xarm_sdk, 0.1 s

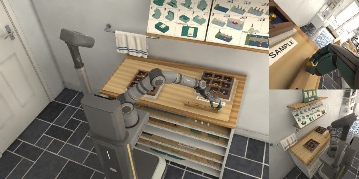R 368 -501 48, 1 -4 -100, 1 -100 4, 15, tips 13 25 105, 18 52 105, 4 52 105. Base. Camera -837 -626 1341, 63 38 -68, 43 -90 -11
arm.set_servo_cartesian([368.4, -500.7, 47.8, 177.6, -0.3, 0.4])
arm.set_gripper_position(156)
arm.move_thumb(12.6, 24.8, 104.9)
arm.move_index(17.7, 52.0, 105.4)
arm.move_middle(3.8, 52.4, 105.4)
base.move(0.0, 0.0, 0.0)

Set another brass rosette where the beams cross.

arm.set_servo_cartesian([367.9, -500.3, 65.6, 177.5, -0.3, 0.4])
arm.set_gripper_position(0)
arm.move_thumb(13.2, 30.7, 103.5)
arm.move_index(17.5, 49.5, 104.7)
arm.move_middle(3.9, 50.3, 104.7)
base.move(0.0, -0.1, 0.0)
